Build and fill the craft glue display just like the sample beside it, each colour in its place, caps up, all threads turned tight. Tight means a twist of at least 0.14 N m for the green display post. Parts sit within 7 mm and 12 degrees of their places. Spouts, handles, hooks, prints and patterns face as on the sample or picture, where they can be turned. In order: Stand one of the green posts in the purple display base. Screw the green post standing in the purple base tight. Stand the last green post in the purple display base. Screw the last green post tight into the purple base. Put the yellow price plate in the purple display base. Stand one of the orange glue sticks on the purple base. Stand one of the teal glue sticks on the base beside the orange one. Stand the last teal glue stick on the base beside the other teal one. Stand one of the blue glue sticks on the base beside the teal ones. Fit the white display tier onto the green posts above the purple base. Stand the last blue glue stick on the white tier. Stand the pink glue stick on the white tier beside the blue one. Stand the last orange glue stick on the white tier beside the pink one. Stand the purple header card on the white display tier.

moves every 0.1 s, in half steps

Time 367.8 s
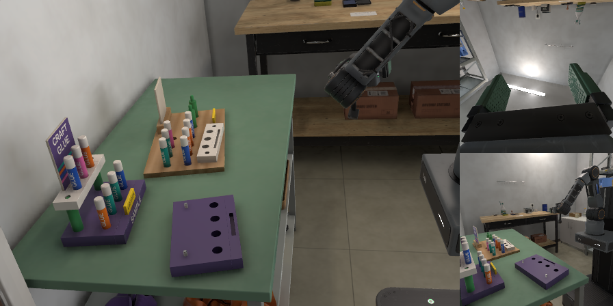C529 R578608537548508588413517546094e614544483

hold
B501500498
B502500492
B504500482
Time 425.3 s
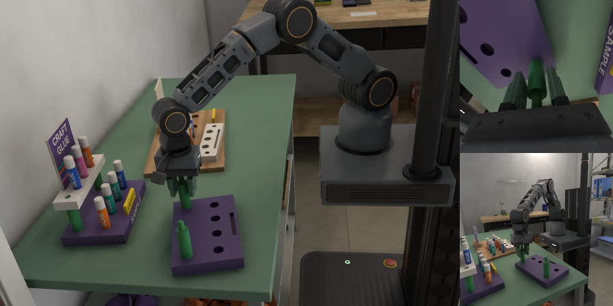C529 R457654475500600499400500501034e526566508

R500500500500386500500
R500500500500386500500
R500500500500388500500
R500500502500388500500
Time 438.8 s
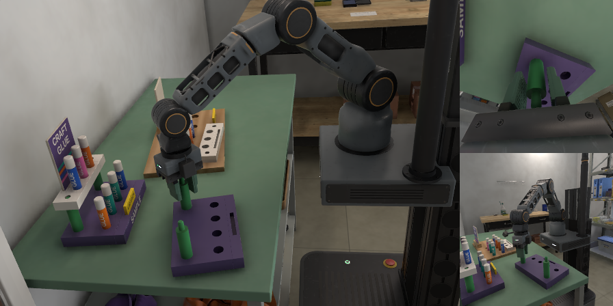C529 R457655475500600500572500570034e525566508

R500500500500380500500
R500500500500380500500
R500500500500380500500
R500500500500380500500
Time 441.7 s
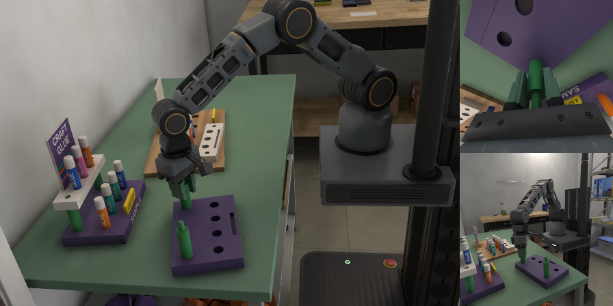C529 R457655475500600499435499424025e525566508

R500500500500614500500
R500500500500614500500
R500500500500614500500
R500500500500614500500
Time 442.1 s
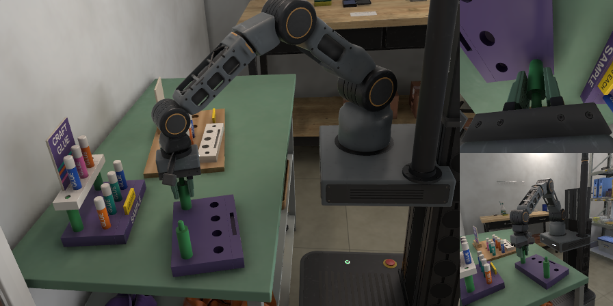C529 R457655475500600499400500498025e525566508

R500500500500614500500
R502500501500614500500
R502500501500614500500
R502500500500614500500
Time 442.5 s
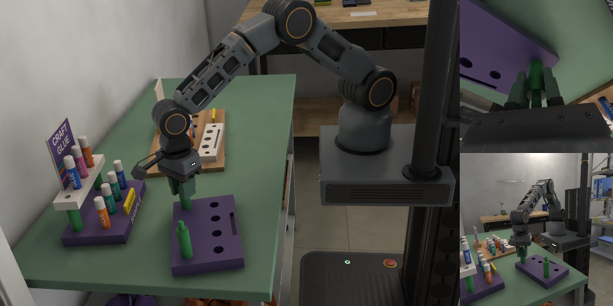C529 R457655475500600500432500574025e525566508

R502500500500614498500
R502500500500614500500
R502500500500614500500
R502500500498614499500
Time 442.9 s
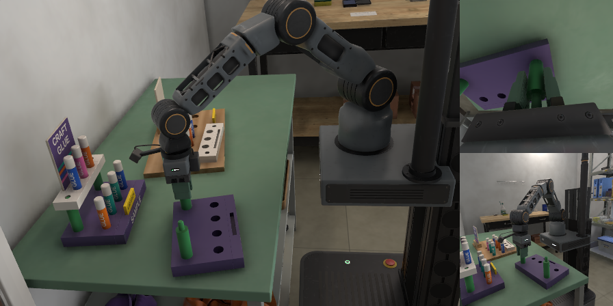C529 R457655475500600500510500600025e525566508

R502500500498614500500
R502500500500614500500
R502500500498614500500
R502500500498614500500
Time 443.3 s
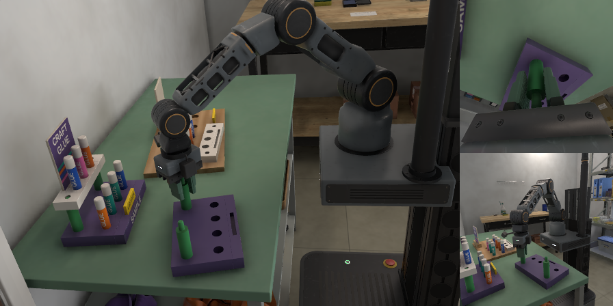C529 R457655475500600500581500559025e525566508

R502500500498616500500
R502500500498614500500
R501500498498612500500
R501500498500600500500
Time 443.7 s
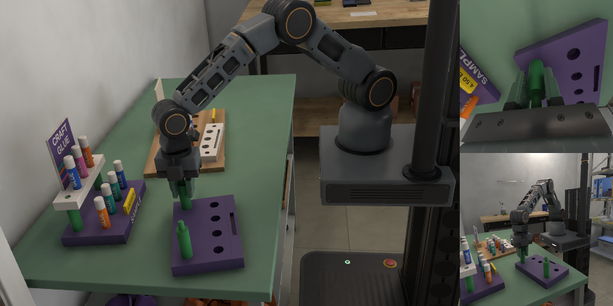C529 R457655475500600500598500480025e525566508

R501500498500584500500
R500500498498560500500
R500500498498538500500
R500500498500520500500
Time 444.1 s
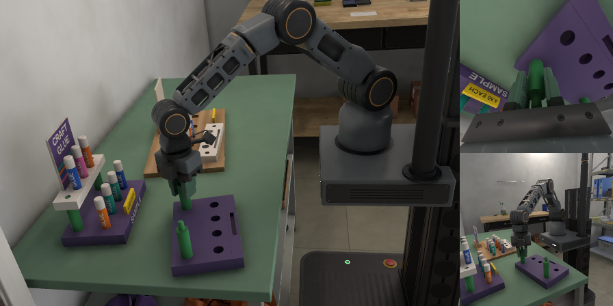C529 R457655475500600500583500444025e525566508

hold
hold
R500500498498504500510
hold
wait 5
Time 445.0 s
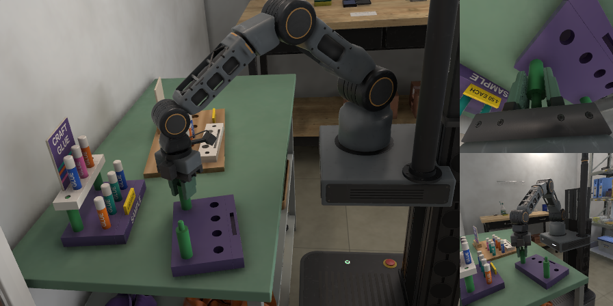C529 R457655475500600499583500444029e525566508

R500500500500502500500
R500496502
R500480502
R501458504
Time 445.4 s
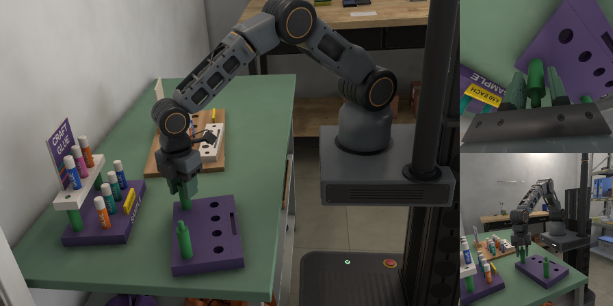C529 R457654475500600499582500443035e526565508

R506430515500498500500
R512414534502496500500
R524426568505490497500
R535456599509486494489
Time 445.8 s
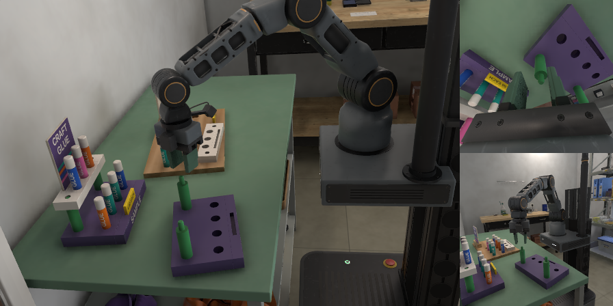C529 R460638483501600501584500446035e533558513

R539488616509484494500
R541508624509482494500
R540520626511482495500
R538522627511482495500
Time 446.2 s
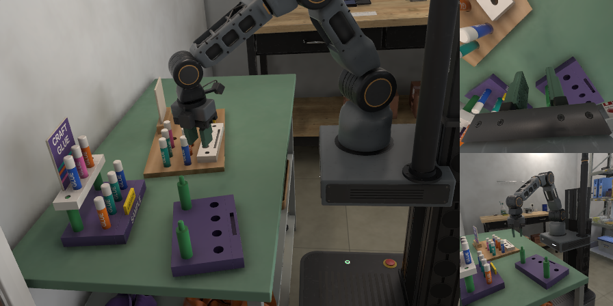C529 R468638509504600508590500457026e540551523

R534522628511482495500
R526522629511482495500
R520524629511482495500
R512524631511482495500
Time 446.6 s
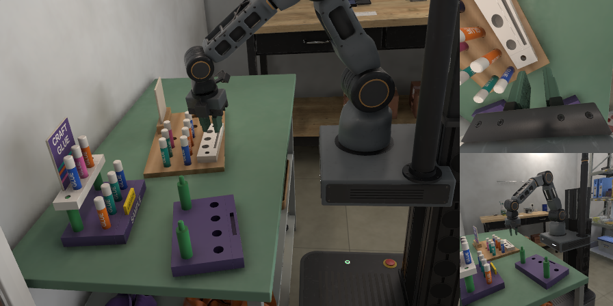C529 R474643536505599516595500469024e543549531

R506522632512482497500
R500522633514480497500
R494524633514480497500
R488524632512482499500
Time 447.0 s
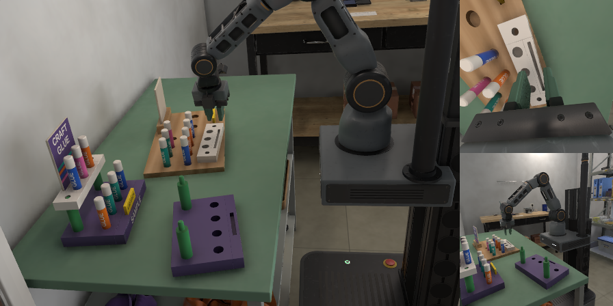C529 R474647564505597525599500483024e540551539

R483522631512482499500
R481524630512482499500
R480530624512482499500
R483534611510484500500
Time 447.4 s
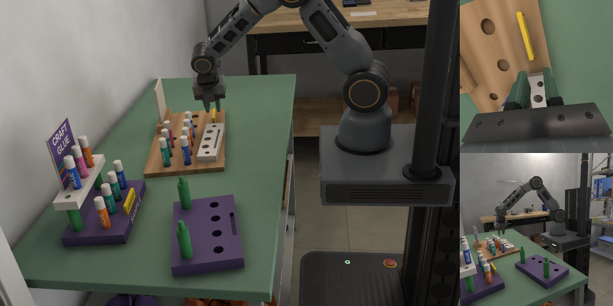C529 R470652591502595532600500495024e534556549

R488534579506490501500
R492530547504494501500
R496518519
R499506506
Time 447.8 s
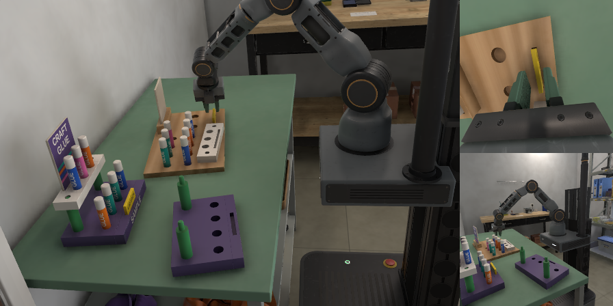C529 R468658603500593535600500501024e530561555

R500502500
hold
hold
hold
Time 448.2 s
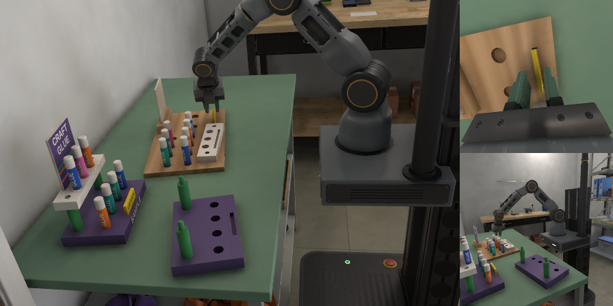C529 R468658603500593536600500501024e530561555

R501516504
R502532508
R500538510
R499530506502500500484
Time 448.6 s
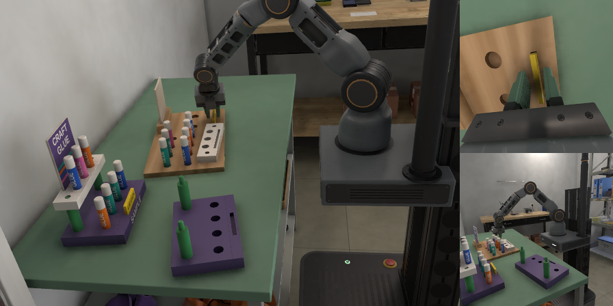C529 R469665604500593536600500501024e528563557

R500518502
hold
hold
hold
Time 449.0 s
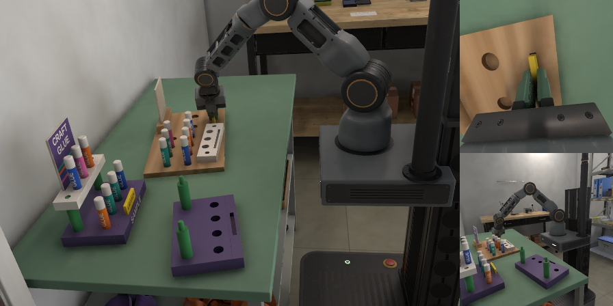C529 R469666604500593536600500501007e527565557

R500500500
R500498500
R500486500
R500470498500498500500
R503456485500490500500
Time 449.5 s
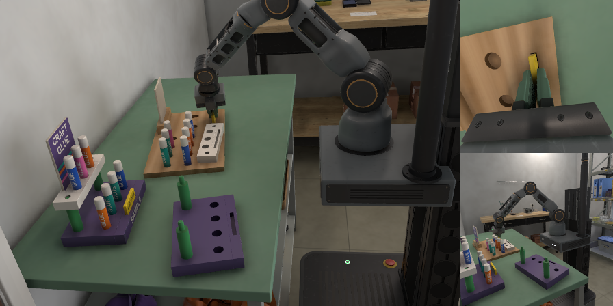C529 R469663604500593536600500501007e528563556

R504448464500476500500
R504448429500456500500
R505454398500436500500
R507460379500424500500
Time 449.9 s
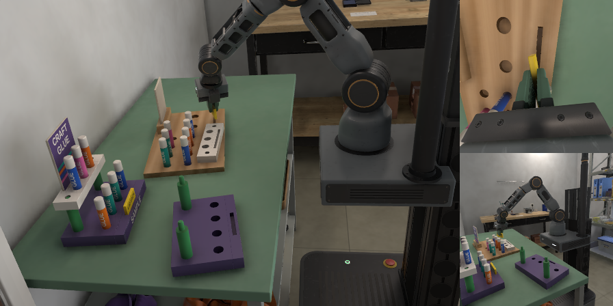C529 R470652590488593535595500532007e538554548

R509464371498420499500
R510466366498418499500
R510468366500416500500
R510470366500416500500
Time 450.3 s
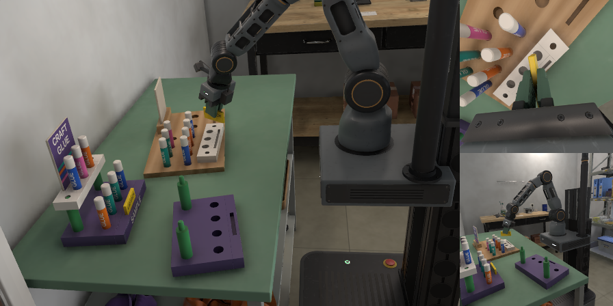C529 R472645562471593522560500580007e552545537

R509472364498416499500
R510478360498414499500
R512486358498412499500
R514496357498412500500
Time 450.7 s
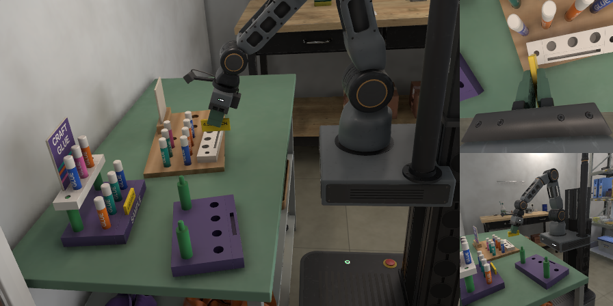C529 R475640533464593501501499600007e561543532

R514502359498414500500
R515512361498414499500
R516520359498414499500
R517524361498414500500
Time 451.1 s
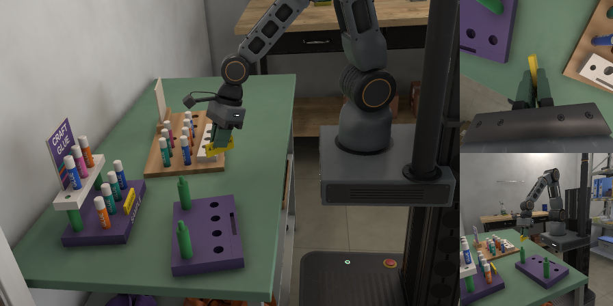C529 R478642503470593479442500582007e559543528

R517526362498414500500
R517528362498414499500
R518528364498416499500
R518530375498420500500
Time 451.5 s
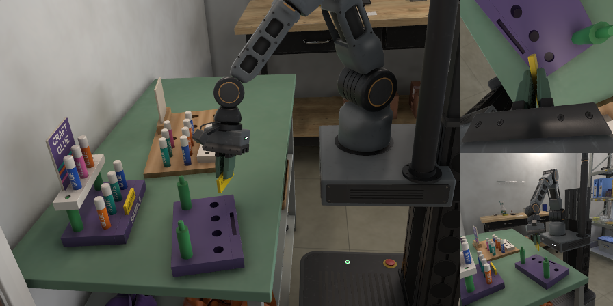C529 R482648474488593466405500532007e548548519

R517532389498428500500
R512534419498448499500
R507534449498468499500
R502526475500486500500
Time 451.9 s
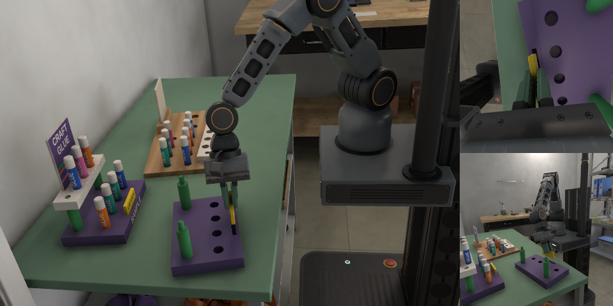C529 R485655456503593463400500493007e540554509

R500516492500496500500
hold
hold
hold
hold
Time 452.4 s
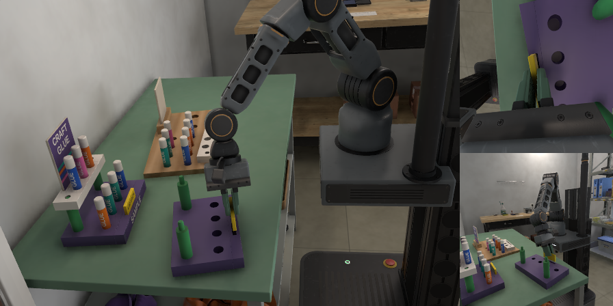C529 R486657455504593464400500491007e539555508

R499504502
R499510502
R499512502
R498512500
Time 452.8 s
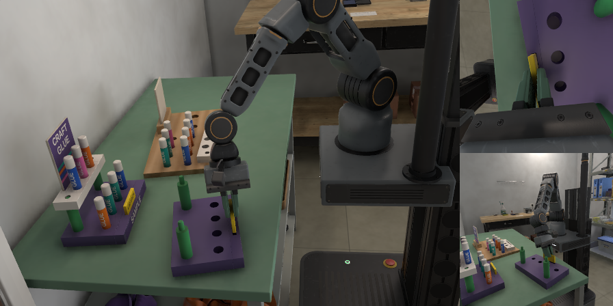C529 R485659456503593464400500491007e538556508

R500512500
R500512500
R500510502
R500510500
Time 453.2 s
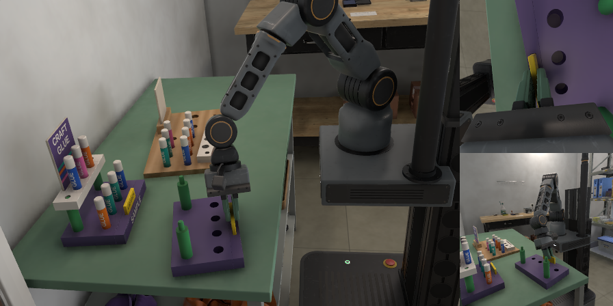C529 R485661456504593464400500491007e537557507

R500510500
R500512500
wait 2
R500500500500500500500
hold
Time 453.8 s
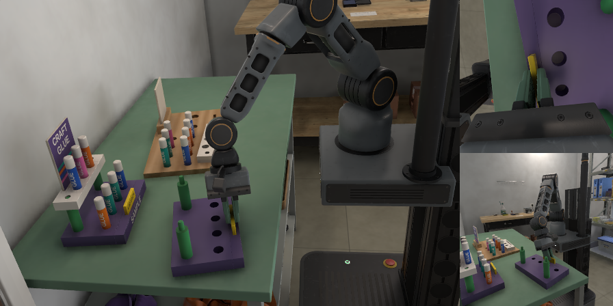C529 R485662456503593463400500491007e536558507

hold
hold
R500500500500500500514
hold
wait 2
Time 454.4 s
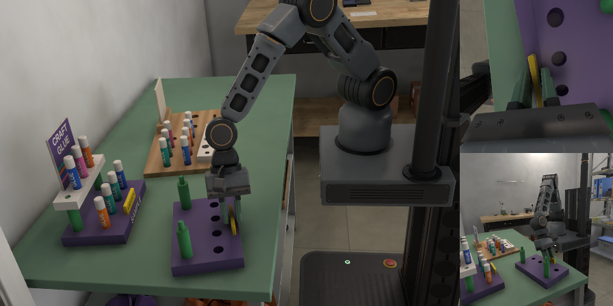C529 R485662456503593463400500491021e536558507

hold
hold
R500498500
R499486506500502500500
R497472515500506500500
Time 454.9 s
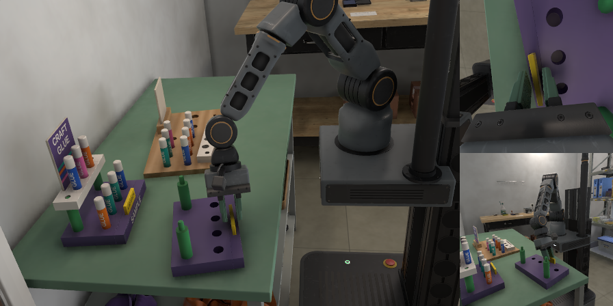C529 R485661456503593463400500492021e537557507

R489456542500520500500
R481448570500536500500
R471454595500554500500
R465468613500566500512
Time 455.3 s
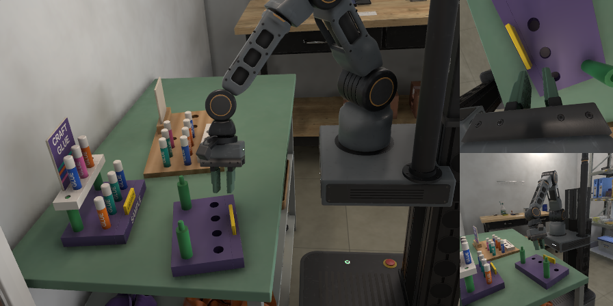C529 R480651473491593464403500523021e543551516

R461478622500572500500
R461480624498574500500
R461480624500574500500
R462482626500574500500
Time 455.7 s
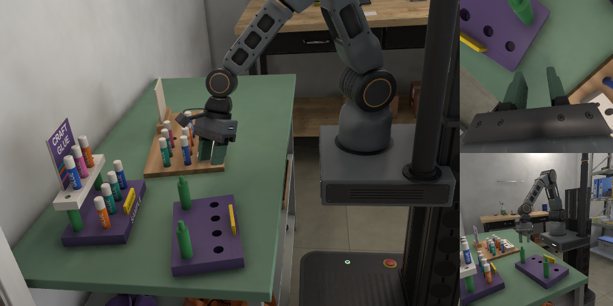C529 R472646499474593473429501570033e549547525

R462482628500576502500
R464482628502576501500
R464482628502574500500
R462482628500574500500
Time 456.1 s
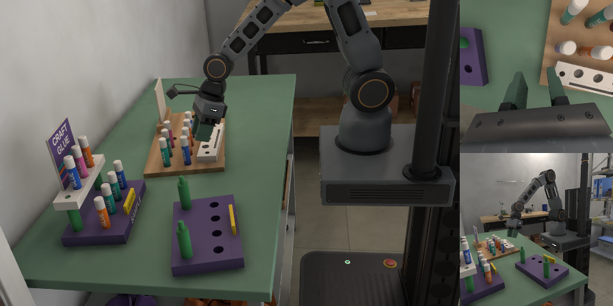C529 R464642526463592490476501597033e551546531

R465480629500576502500
R466482627502576501500
R468490616502568501500
R468498602502558501500
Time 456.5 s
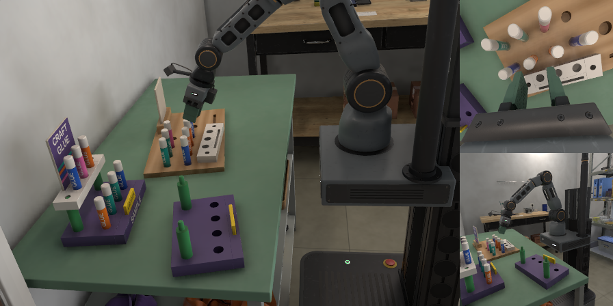C529 R457639552462592510527501596033e547547536

R478510573502542500500
R485518542502524500500
R490516519
hold
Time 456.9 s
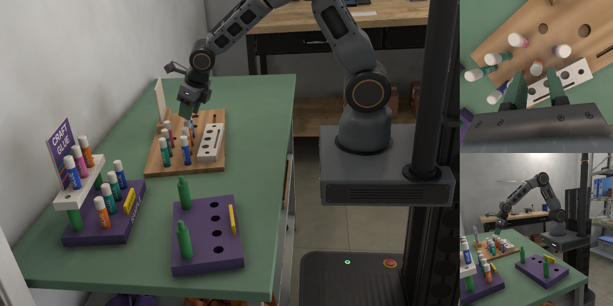C529 R454642560464592516542500591033e542550539

hold
hold
R496516501
R492532502
R489548505500502500500
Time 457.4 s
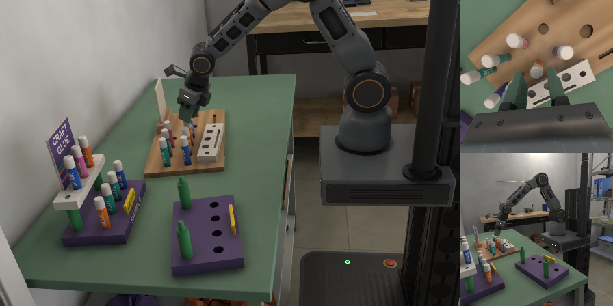C529 R453645560464592516542500591033e539551539

R487554505
R489546505
R493532504500500500483
R497516503
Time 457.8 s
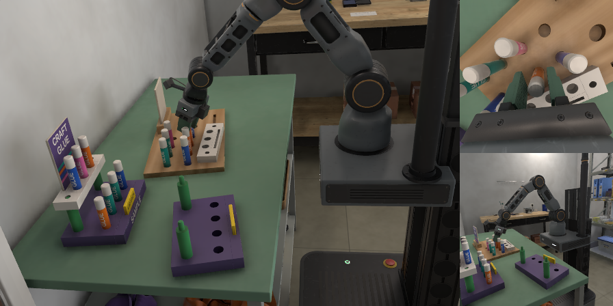C529 R451655561465592517542500591033e533555540

hold
hold
hold
hold
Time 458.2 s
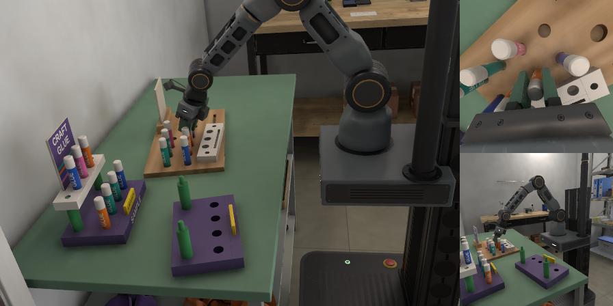C529 R450656561464592517542500591020e533555541

R500498500
R500484500
R500468500
R502442500
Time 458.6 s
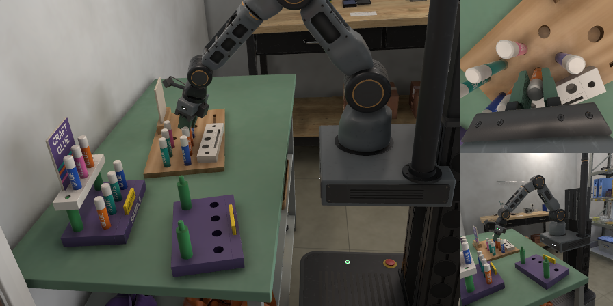C529 R450652561464592517542500591020e534554540

R501420496500498500500
R503396485500494500500
R506386472500490500500
R511400442500480500500
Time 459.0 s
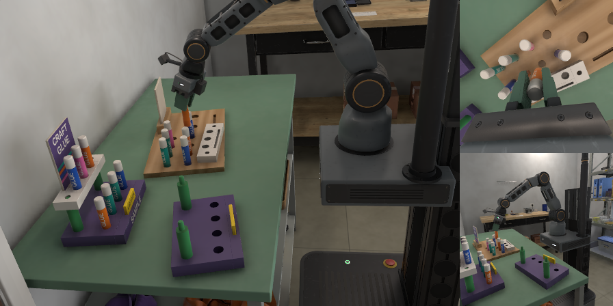C529 R451632558464592515539500592020e545548538

R515428414500470500500
R518468391500462500500
R521500378500456498500
R523518371500454498500
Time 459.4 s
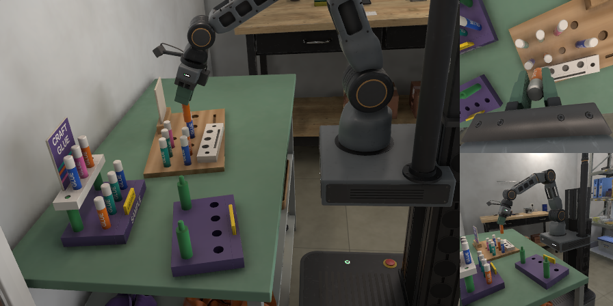C529 R455623536461592506513499599020e553545532

R525524369498454500500
R525526371498454500500
R525528371500454500500
R523528369498452500500
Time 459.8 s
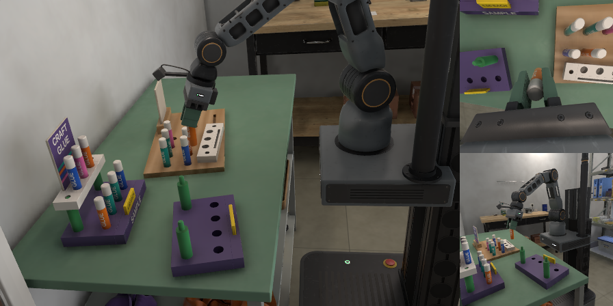C529 R461627509461592492480499598020e555544528

R525526371498452500500
R526526373500454498500
R527526370500454498500
R527528368498454500500
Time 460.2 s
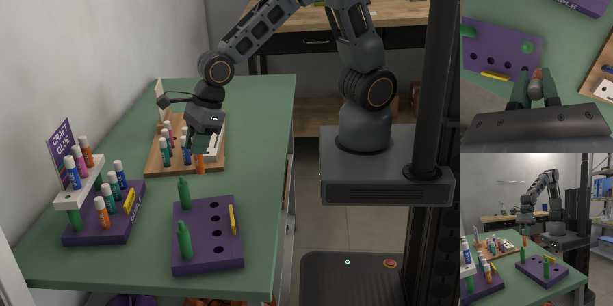C529 R467632481467592480448500585020e552546521

R525526371498454500500
R525526371498454500500
R525526371498454500500
R527530377498456500500
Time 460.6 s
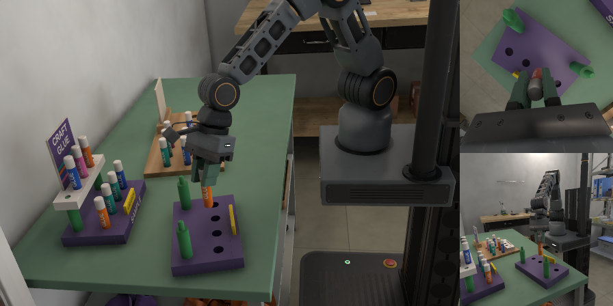C529 R472637454475592469422500563020e546550511

R525532387500458500500
R517536416500470500500
R510534448498482500500
R505526476498490499500
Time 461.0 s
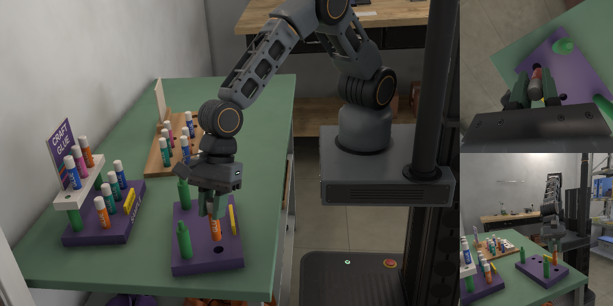C529 R477644435482592464410500544020e542557502

R501518494
R498508500500500500500
hold
R500500500
